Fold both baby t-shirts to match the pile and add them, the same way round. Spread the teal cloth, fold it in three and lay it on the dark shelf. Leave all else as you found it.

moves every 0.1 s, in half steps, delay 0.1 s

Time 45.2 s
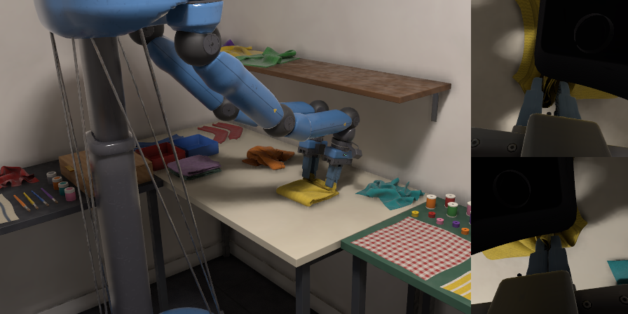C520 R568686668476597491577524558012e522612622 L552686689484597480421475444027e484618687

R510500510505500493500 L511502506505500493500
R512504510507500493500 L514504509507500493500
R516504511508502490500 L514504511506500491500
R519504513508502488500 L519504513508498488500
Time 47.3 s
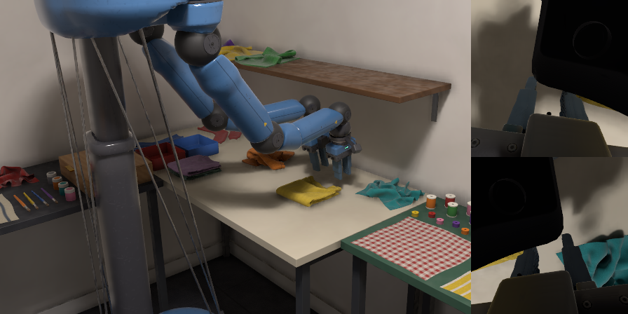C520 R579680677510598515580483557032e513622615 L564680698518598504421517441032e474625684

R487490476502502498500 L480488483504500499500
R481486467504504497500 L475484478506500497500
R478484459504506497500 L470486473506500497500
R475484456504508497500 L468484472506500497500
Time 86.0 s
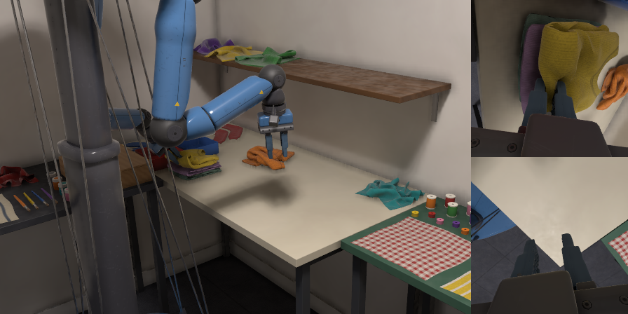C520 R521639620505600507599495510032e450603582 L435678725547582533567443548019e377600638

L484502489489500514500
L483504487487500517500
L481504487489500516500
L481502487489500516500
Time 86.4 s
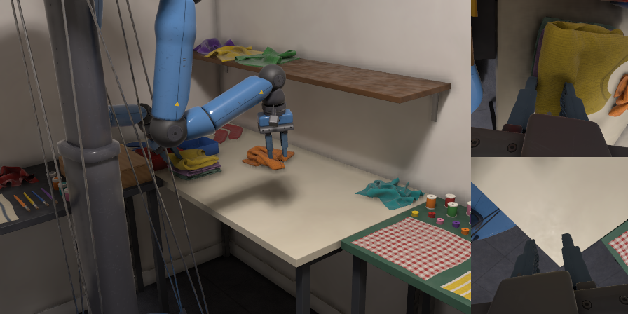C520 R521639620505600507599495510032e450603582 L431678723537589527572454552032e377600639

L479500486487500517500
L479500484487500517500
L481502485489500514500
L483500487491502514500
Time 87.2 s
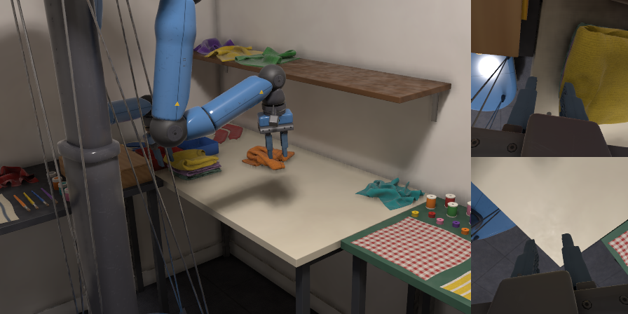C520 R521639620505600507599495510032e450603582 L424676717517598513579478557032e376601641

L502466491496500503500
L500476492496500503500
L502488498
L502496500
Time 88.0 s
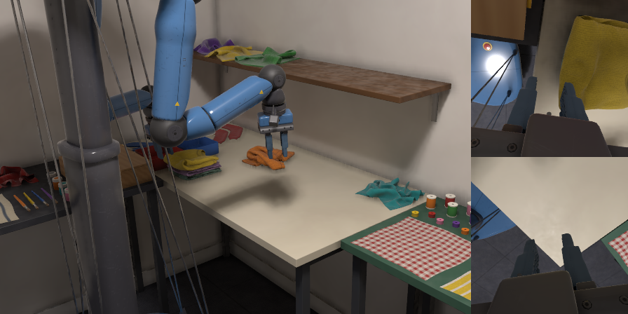C520 R521639620505600507599495510032e450603582 L425669715514599510580483557032e375601642

L539502501499522506500
L549502503498526509500
L547504503498526509500
L541506502499524506500
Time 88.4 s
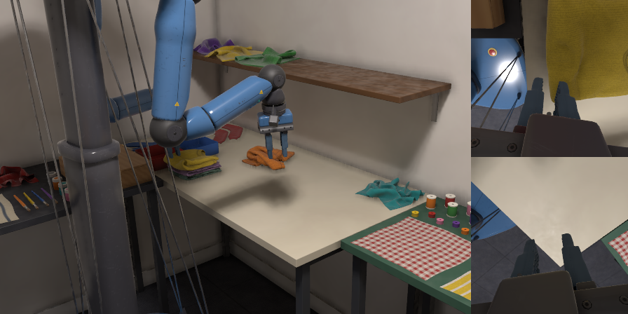C520 R521639620505600507599495510032e450603582 L434670715510599507590488542018e376603649

L529514501499518506500
L518524501497510505500
L513534502497508505500
L511540502497508505500
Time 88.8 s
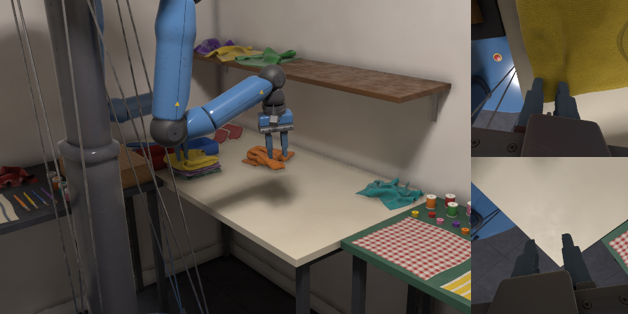C520 R521639620505600507599495510032e450603582 L440673715506600505594492532018e380604656

L511536502497506505500
L509524502497506505500
L507500503498510502500
L504480499500514500500
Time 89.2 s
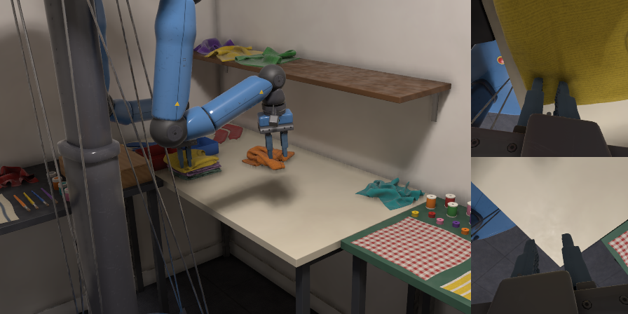C520 R521639620505600507599495510032e450603582 L442680716502600502597497526018e384605660

L504462499500514500500
L502454500500514500500
L502458500500512500500
L502470500500508500500
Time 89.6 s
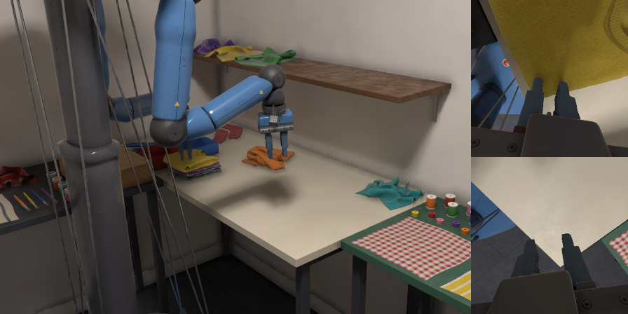C520 R521639620505600507599495510032e450603582 L443672716503600502599497515018e384605660

L502484500
L500496500
hold
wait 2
L504498501500502500540
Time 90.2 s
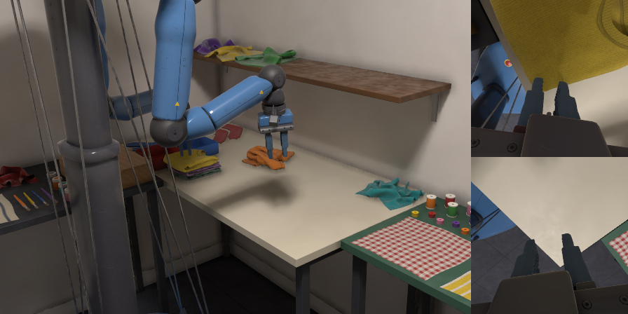C520 R521639620505600507599495510032e450603582 L443669716503600502599497513018e384605660

L511496504500506500540
L518494507500510500540
L524494510500514500540
L533492512500518502540
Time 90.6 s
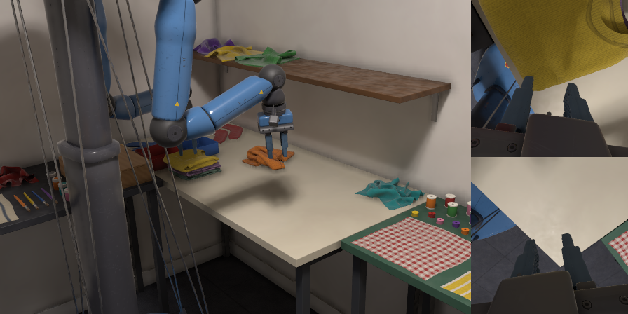C520 R521639620505600507599495510032e450603582 L445668717503600502600497509040e385605661

L537488513500522502539
L544486516500524500500
L548486515498528500500
L552484518500530500500
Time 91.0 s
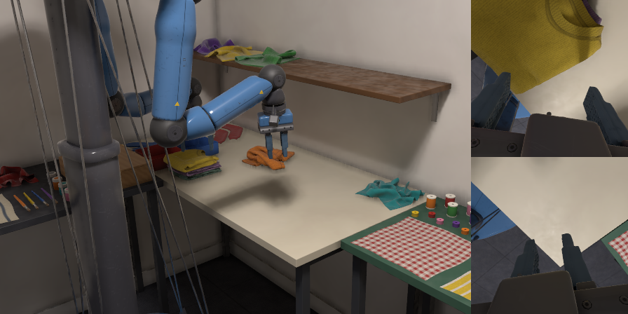C520 R521639620505600507599495510032e450603582 L455666720502600501599498490094e391605667

L555484520500532500500
L557484520500534502500
L559484519500534502500
L561482521500534500500
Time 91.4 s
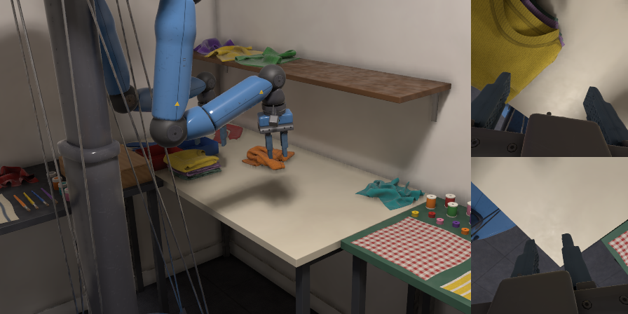C520 R521639620505600507599495510032e450603582 L468662724501600501594499465094e401604674

L559482521500532500500
L557484520500532500500
L557484520500532502500
L554484518500530502500
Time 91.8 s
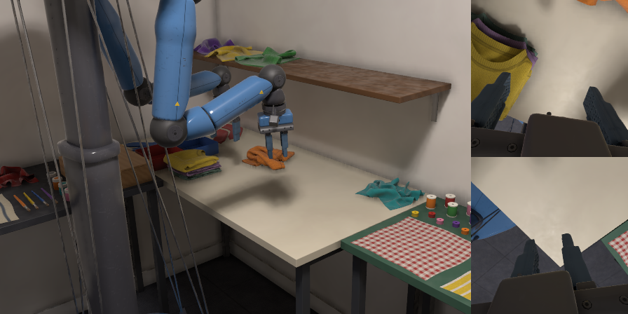C520 R521639620505600507599495510032e450603582 L479659728501600501583499445094e413600682

L550484517500528500500
L544486516500526500500
L540488515500524500500
L533490512500520500500
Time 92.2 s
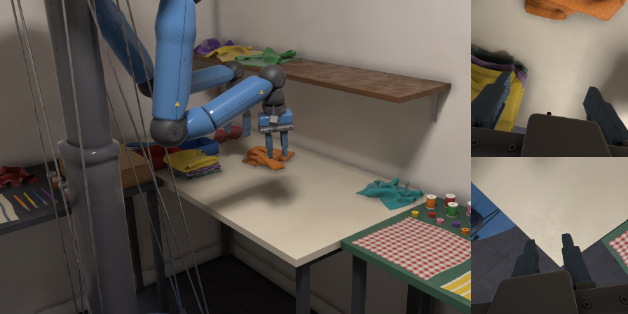C520 R521639620505600507599495510032e450603582 L492656732500600500567500426094e424595688

L526492509500516500500
L518494507500510500500
L511496504500506500500
L504498501
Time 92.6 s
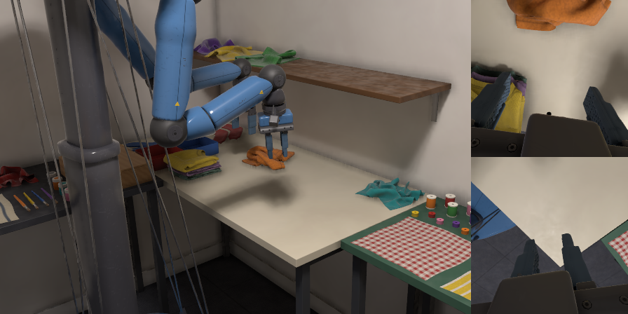C520 R521639620505600507599495510032e450603582 L497654734500600500559500419094e430591691

hold
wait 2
R500500500
R500508500e500508500 L500508500e500508500
R500520500e500520500 L500520500e500520500
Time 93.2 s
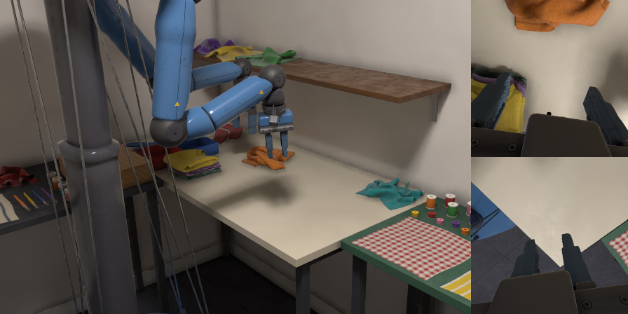C520 R521639620505600507599495510032e450603582 L497654734500600500558500419094e430591691

R500532500e500534500 L500532500e500532500
R500544500e498540498 L500544500e500540500
R500550500e498540498 L500550500e500542500
R500544500e498540498 L500544500e500540500
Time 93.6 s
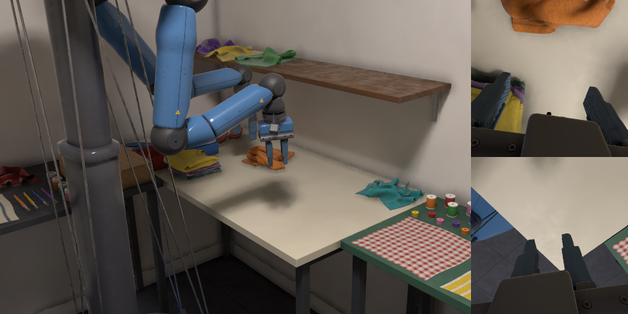C520 R521647620505600507599495510032e450609582 L497662734500600500558500419094e430597691

R500542500e500540500 L500542500e500540500
R500540500e500540500 L500540500e500540500
R500538500e500540500 L500538498e500540500
R500534500e500540500 L500534500e500540500
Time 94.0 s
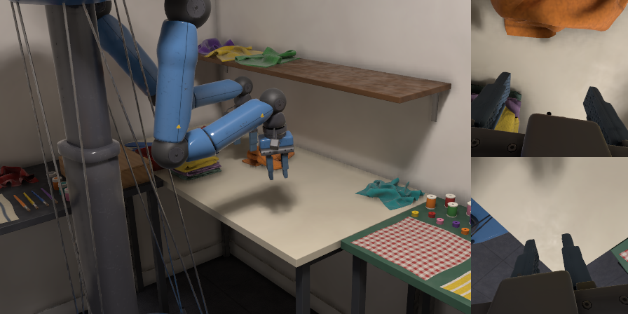C520 R521657620504600507599495510032e449618582 L497672734500600500558500419094e430606691

R500538500e500540500 L500538500e500540500
R500538500e500540500 L500538500e500540500
R498538498e500540500 L500538500e500540500
R500532498e500540500 L500534500e500540500
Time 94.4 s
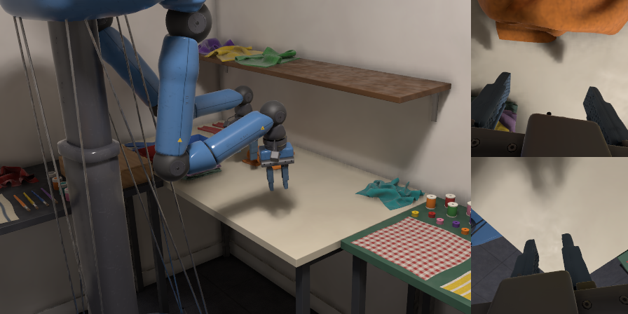C520 R521665620505600507599495510032e449627582 L497680734500600500558500419094e430615691

R500522500e504536501 L500522500e500536500
hold
hold
hold
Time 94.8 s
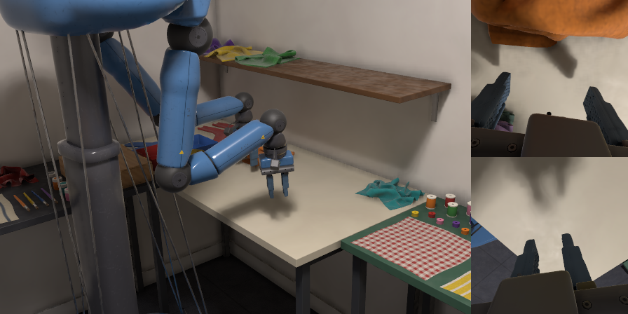C520 R521670620505600507599495510032e450635582 L498685734500600500558500419094e430622691

hold
hold
L503502504500500500460
L507504507500500500460
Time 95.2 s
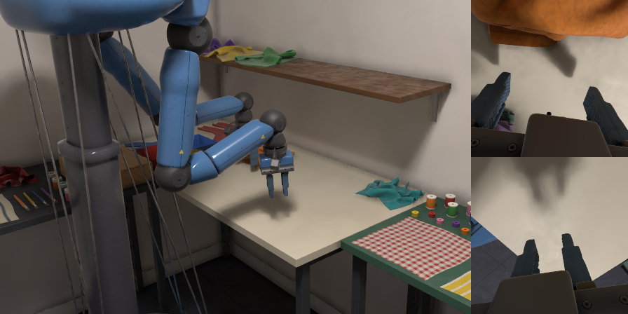C520 R521670620505600507599495510032e450634582 L497685734500600500558500419094e430622691

L513504514500500498460
L518504517502500498500
L523506522502500498460
L523506522502500498469
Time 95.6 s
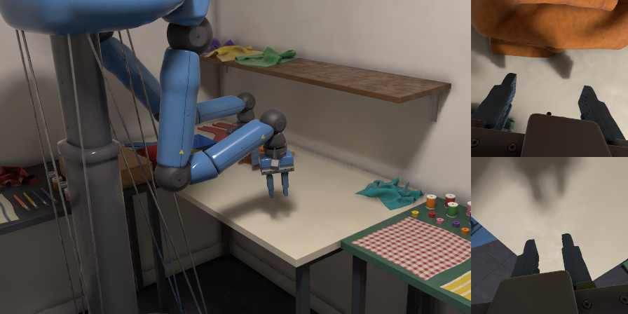C520 R521670620505600507599495510032e450634582 L500686737501600501558500419073e433620693

L523504522
L520506521502500498500
L515504515
L510502508
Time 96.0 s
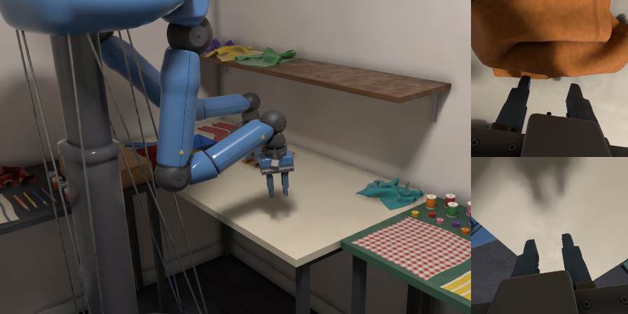C520 R521670620505600507599495510032e450634582 L505688742502600502558500419042e439614698

hold
hold
L500500500
hold
hold
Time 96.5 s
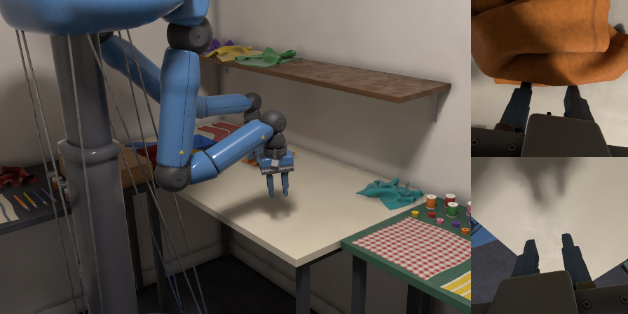C520 R521670620505600507599495510032e450634582 L507688743503600502558500419042e440613699

L498504502
L499508504498500502500
L499512506497500505500
L500514508
L499518506498500502500
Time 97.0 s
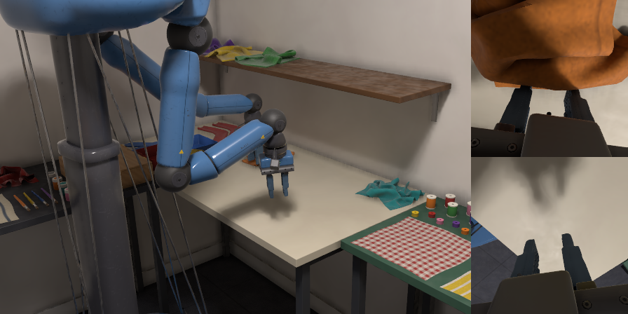C520 R521670620505600507599495510032e450634582 L507690744501600500558500419042e442610701

L500516502
L500512500
L500510500
L500506500
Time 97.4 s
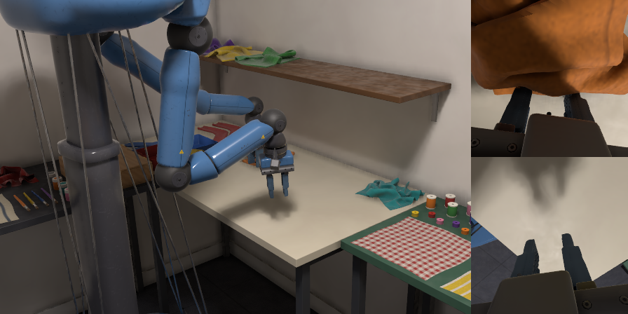C520 R521670620505600507599495510032e450634582 L507693745500600500558500419042e445607703

hold
hold
hold
L495506505500500498490
L492506512500500498490
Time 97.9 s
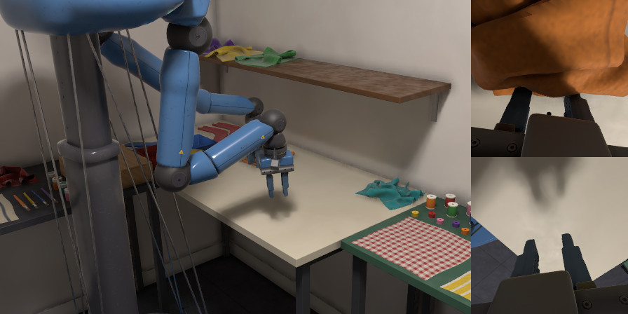C520 R521670620505600507599495510032e450634582 L507693745499600500558500419042e445606703

L492506510498500500490
L494506503
L498506500500500500490
L498506498500500500490
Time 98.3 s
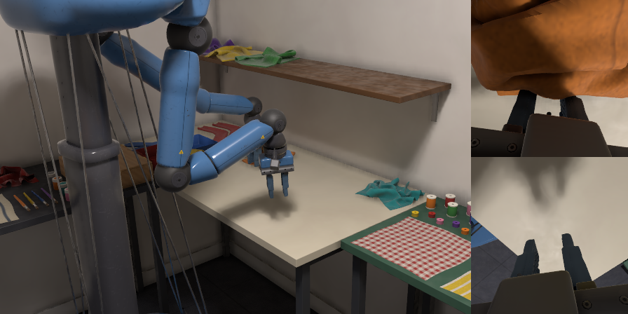C520 R521670620505600507599495510032e450634582 L506693747500600500558500419032e445606704

hold
hold
hold
hold
L498506498498500498478
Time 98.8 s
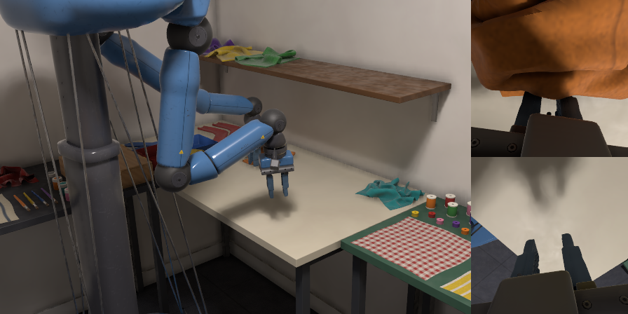C520 R521670620505600507599495510032e450634582 L506693747500600501558501419022e445606704

L494506503
L493506505
L493506503
hold
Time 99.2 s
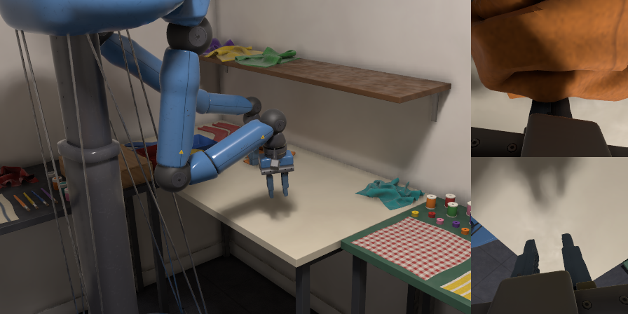C520 R521670620505600507599495510032e450634582 L505693748500600500558500419005e444606704

hold
hold
hold
L497500496502500500500
L497492493504500497500
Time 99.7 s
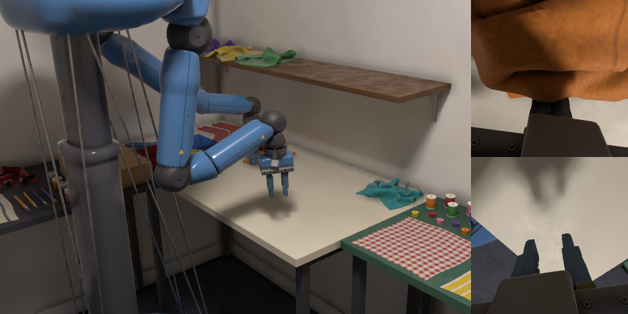C520 R521670620505600507599495510032e450634582 L505693748501600500558500419005e444607704

L497480486505500493500
L497468482508500488500
L496462478508500488500
L497460476508500488500
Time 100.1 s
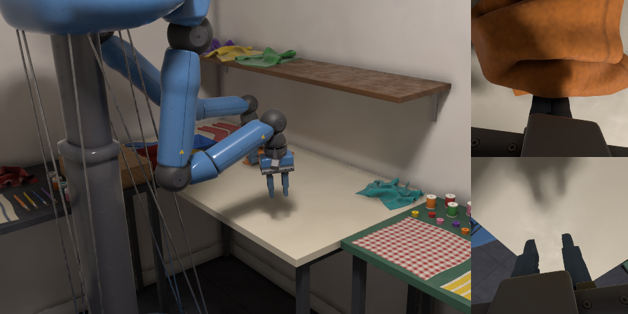C520 R521670620504600507599495510032e450634582 L504689745506600504558500419005e436616698

L501458471510500488500
L500458467508500488500
L501454461508500488500
L501448455510500488500
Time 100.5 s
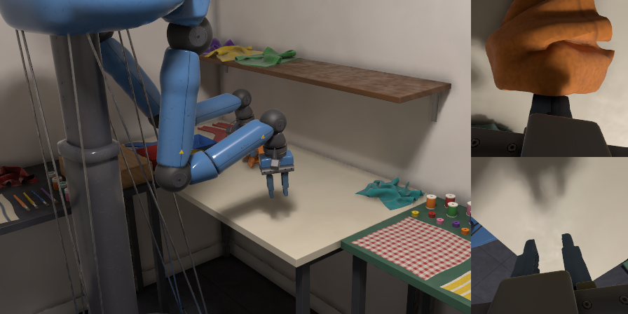C520 R521670620504600507599495510032e450634582 L504680739515598511558500419005e428624690

L503446451510500488500
L504444448508500486500
L504442446508500486500
L506442446510500488500
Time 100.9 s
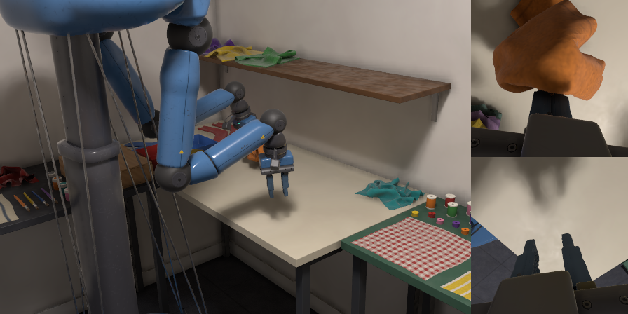C520 R521670620505600507599495510032e450634582 L504669730524596517558500419004e421629682

L507444450510500488500
L507444452508500488500
L509444453506500489500
L509442453508500490500
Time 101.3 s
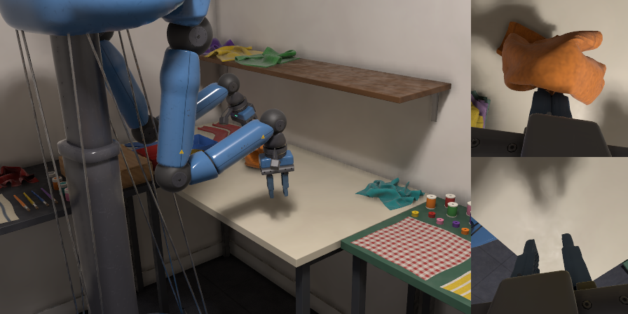C520 R521670620504600507599495510032e450634582 L506655717534591524558500419004e417631676

L511438453508500488500
L513434451508502488500
L512432449508502488500
L513432451508500488500
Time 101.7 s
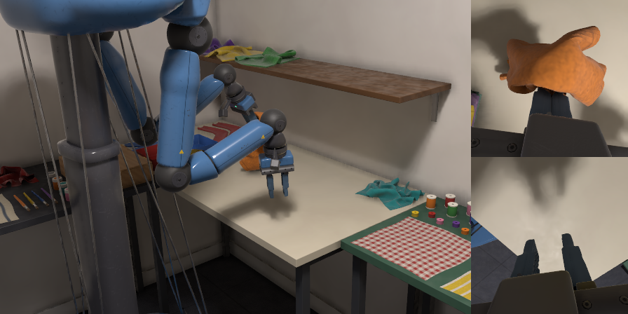C520 R521670620505600507599495510032e450634582 L508641706542586530558500419004e417632672

L514436455508500488500
L512442457508500490500
L511448461507500493500
L510458469505500493500
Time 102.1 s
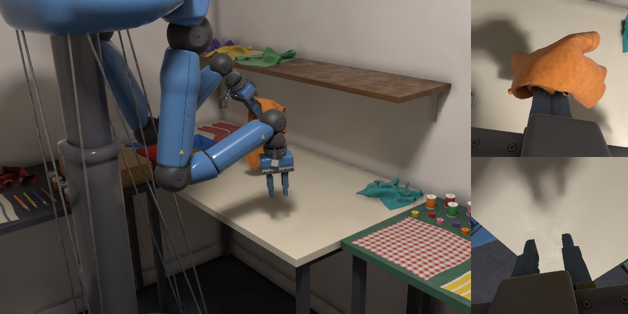C520 R521670620505600507599495510032e450634582 L511627695549580535558500419004e421631668

L506470478503500495500
L504480487501500496500
L503490495
hold
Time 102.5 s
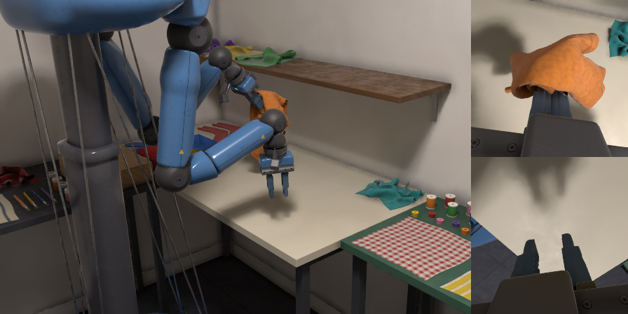C520 R521670620505600507599495510032e450634582 L512619690552577537558500419004e424629666

hold
hold
hold
hold
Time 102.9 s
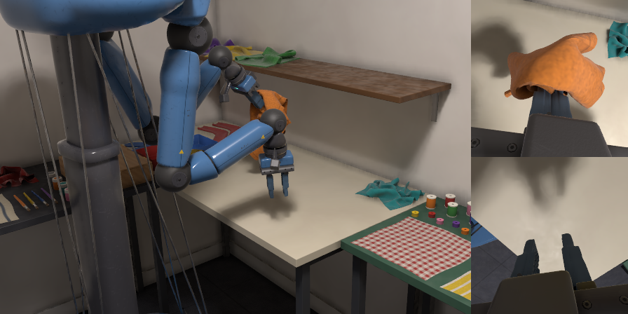C520 R521670620505600507599495510032e450634582 L512619690552577537558499419004e424629666

hold
R500494500e500494500 L498492498e500494500
R500482500e500482500 L498480498e500482500
R500468500e500468500 L500468500e500468500
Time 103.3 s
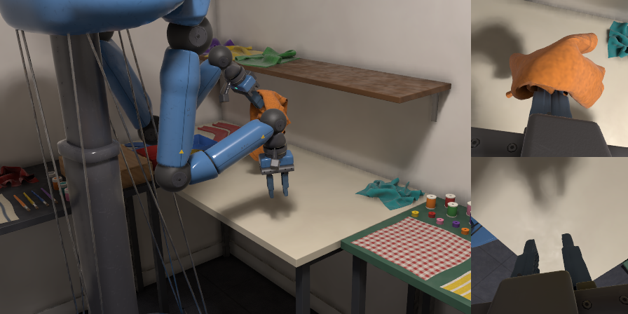C520 R521670620504600507599495510032e450634582 L512618690552577537558499419004e424629666

R500458500e500460500 L500458500e502460500
R500448500e502460502 L500450500e506456499
R498450498e502460502 L500450500e506458499
R500458500e500460500 L500456500e502460500
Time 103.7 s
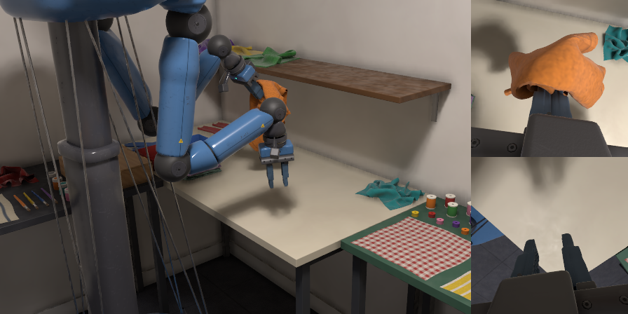C520 R521660620505600507599495510032e450626582 L512609690552577537558499419004e425621666

R500462500e500460500 L500460500e500460500
R500460500e500460500 L500460500e500460500
R500460500e500460500 L500460500e500460500
R500460500e500460500 L500460500e498460498
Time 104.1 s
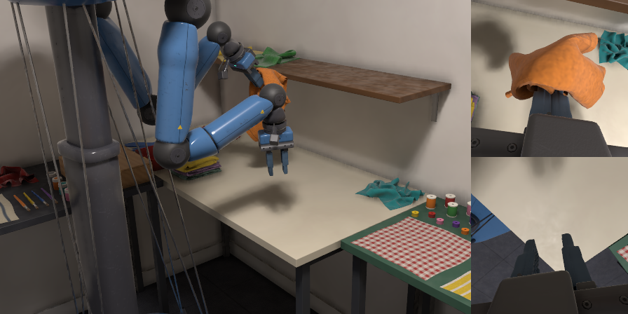C520 R521652620504600507599495510032e450617582 L512601690552577537558499419004e425611666

R500462500e500460500 L500462500e498460498
R500460500e500460500 L498462498e498460498
R500460500e500460500 L498460498e498460498
R500460500e500460500 L500458500e500460500
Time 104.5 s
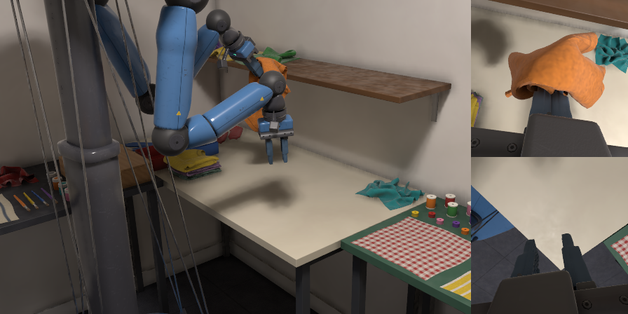C520 R521642620504600507599495510032e450608582 L512591690552577537558499419004e425602666

R500460500e500460500 L500460500e500460500
R500468500e498460498 L500468500e494462499
R500480500e495466497 L500480500e492470500
hold
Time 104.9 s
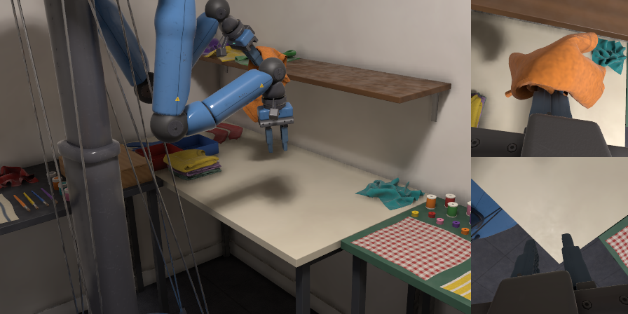C520 R521634620505600507599495510032e450599582 L512583690552577537558499419004e425594666

hold
hold
hold
R500498500
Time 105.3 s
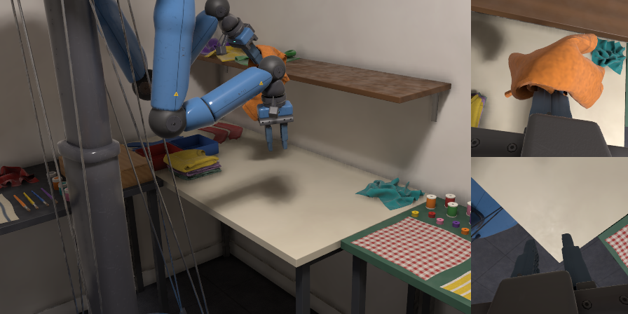C520 R521633620505600507599495510032e450597582 L512582690552577537558499419004e424592666

hold
hold
hold
hold
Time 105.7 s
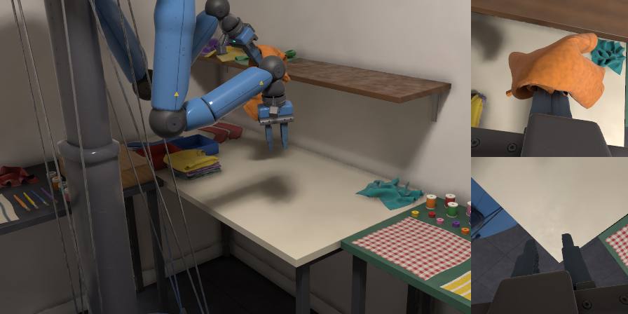C520 R521633620505600507599495510032e450597582 L512582690552577537558499419004e424592666

L500498500
hold
hold
hold
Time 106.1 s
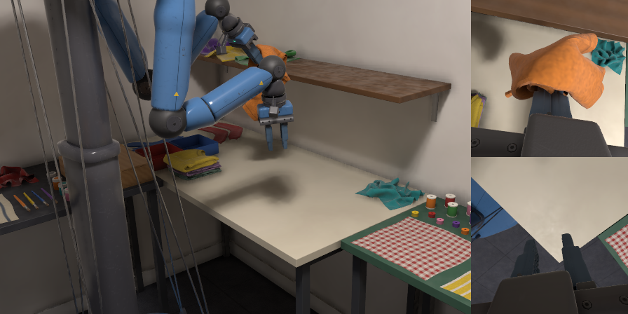C520 R521633620505600507599495510032e450597582 L512582690552577537558499419004e424592666

hold
hold
hold
hold
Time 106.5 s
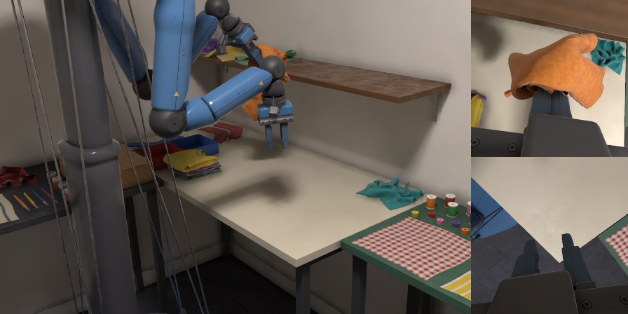C520 R521633620505600507599495510032e450597582 L512582690552577537558499419004e424592666

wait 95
R500500500500500500510
L498500500500498500500
R502500498500498500500 L496500503498496498500
R504500497 L497500505495494497500
R506500499500496500500 L495500505495492495500
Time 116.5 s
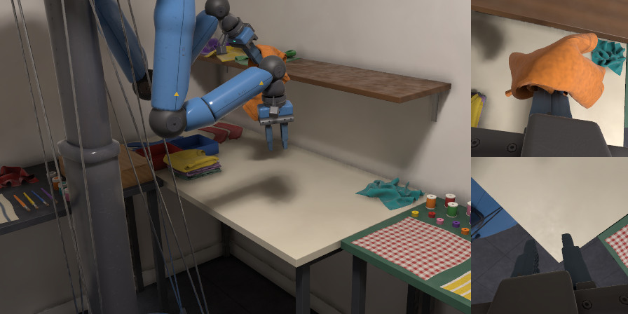C520 R521633620504600507599495511035e450597582 L512582690552577537559499420004e424592666

R508500498500494498500 L491500508493488495500
R509500496500494498500 L490500510491484494500
R511500494498492500500 L490500512488482492500
R513500495498492500500 L488500512488482490500
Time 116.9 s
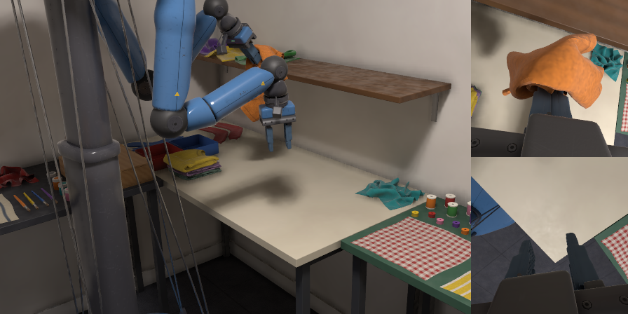C520 R523633619505600507599494515042e451597583 L511582692552577537566492426004e423592667

R515502495500492498500 L487500515486478489500
R515502493500490498500 L485500515484476489500
R515502493500490498500 L485500515484476489500
R515502495498490498500 L483500516484474489500
